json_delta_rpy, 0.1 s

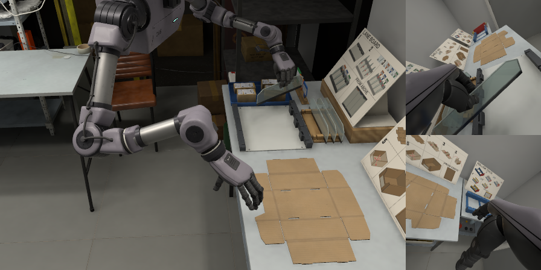R 468 -406 270, 0 0 -100, 100 0 0, 96, tips 15 -12 123, 26 105 124, 5 106 125, -16 106 122, -40 102 103. L 406 416 161, 7 -8 -99, -72 68 -11, 0, tips 15 -43 123, 21 -56 125, 5 -53 125, -11 -51 122, -29 -51 110. Base. Camera 685 -1134 1016, -32 74 -59, 93 38 -2

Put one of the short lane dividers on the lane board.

{"left": {"position": {"x": -15.1, "y": 5.7, "z": -1.5}, "rotation": {"roll": -0.7, "pitch": -0.5, "yaw": -6.6}}}
